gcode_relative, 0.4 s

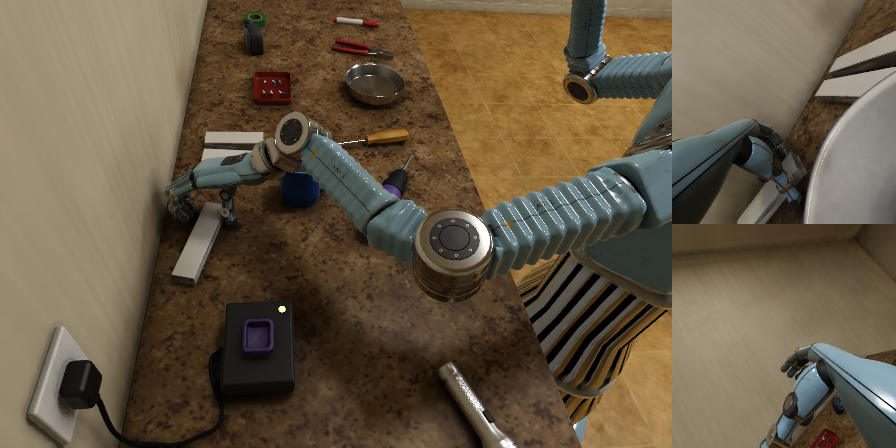R 508 -40 374, 11 98 -17, 95 -5 30, 108, tips 16 23 126, 25 155 127, 7 155 127, -11 156 122, -28 156 103. L 634 513 19, -12 23 -97, -88 -48 0, 58, tips 16 -52 128, 25 -126 127, 6 -127 127, -11 -127 122, -27 -130 106. Camera 136 834 655, 37 -54 -75, -77 -64 8

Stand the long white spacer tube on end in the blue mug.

T2 G91 G1 X0.2 Y-0.2 Z-0.5 A0.0 B0.0 C0.0 S35.2
T2 M100 (thumb) 0.0 -11.9 -0.4
T2 M100 (index) -0.1 12.9 -0.3
T2 M100 (middle) 0.0 12.9 0.0
T2 M100 (ring) 0.0 12.7 0.0
T2 M100 (little) 0.0 12.8 0.0
